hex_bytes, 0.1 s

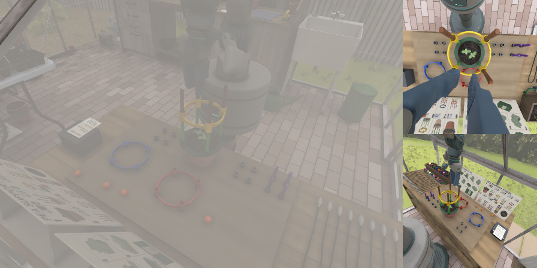R 6 354 603, 0 100 1, 71 1 -71, 22. Base. Camera 1533, 3 66 75, 100 -4 0

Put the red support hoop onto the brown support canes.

72B89189F8067F77E6C29800800800
